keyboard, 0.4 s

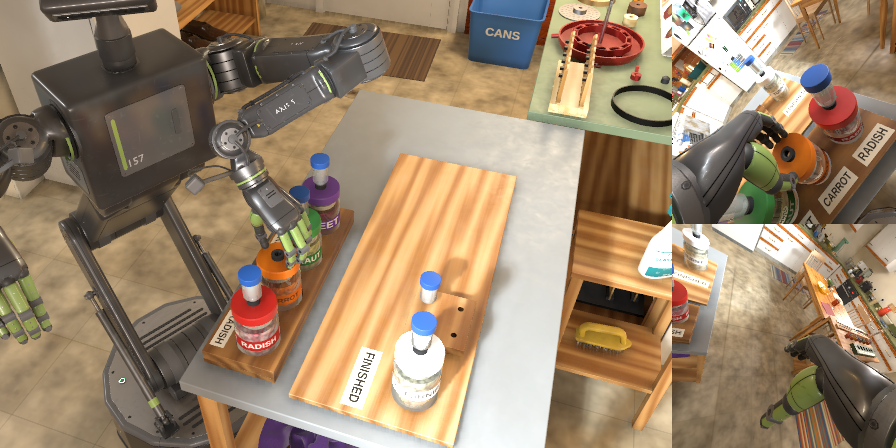R -447 710 609, 0 100 0, 65 0 -76, 96, tips 15 -12 123, 21 106 124, 4 106 125, -13 107 122, -28 104 102. L -110 841 838, 2 100 -2, -77 3 64, 56, tips 11 -12 124, 21 -83 125, 4 -83 124, -12 -78 122, -28 -80 109. Base. Camera 991, 0 68 74, 100 0 0

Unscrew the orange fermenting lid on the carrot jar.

R> d1 L> d1 r15 x1 ring 0 -5 0 little 0 -5 0
